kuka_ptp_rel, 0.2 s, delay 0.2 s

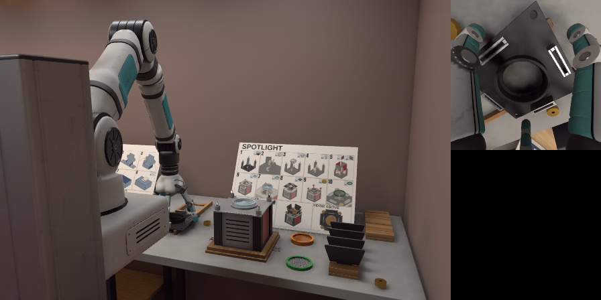R joints -15 47 94 0 38 -77, 610 151 836, 0 0 -100, -3 100 0, 158, tips 0 -90 146, 86 -28 146, 53 73 147, -53 73 146, -86 -28 146. Torso joints 703. Base. Camera -399 -443 1262, 92 36 -17, 36 -93 -1

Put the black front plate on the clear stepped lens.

PTP_REL {A1 -0.05, A2 0.24, A3 -0.11, A4 0.00, A5 -0.13, A6 0.05}
